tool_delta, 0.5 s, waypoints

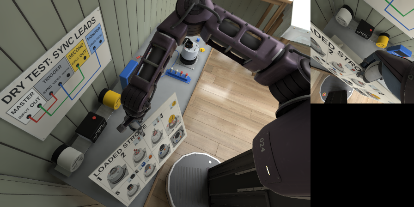R -27 582 208, 43 82 -38, -62 57 54, 0, tips 13 32 103, 19 41 104, 5 41 103, -8 36 47, -18 34 43. Base. Camera 1644, 4 87 49, 100 -5 0

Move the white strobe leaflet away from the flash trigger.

R484497502501524535501t507540471i496482489m499482487r500500500l500500500 B500500500
